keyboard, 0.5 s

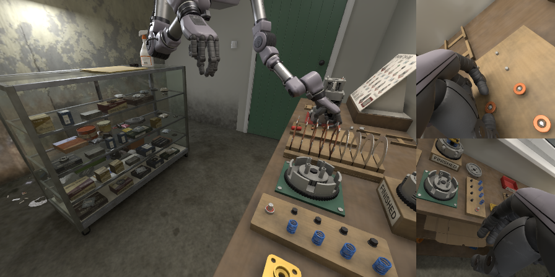R -6 56 533, 0 100 0, 55 0 -83, 24, tips 15 27 124, 22 66 126, 5 66 125, -11 41 66, -27 38 60. L 550 321 747, 2 100 -2, -86 2 51, 15, tips 16 -25 108, 23 -67 110, 5 -44 74, -11 -40 66, -27 -37 59. Base. Camera 1143, 0 46 89, 100 -1 0

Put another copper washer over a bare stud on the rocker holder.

L> f3 x5 thumb 0 -4 0 index 0 5 0
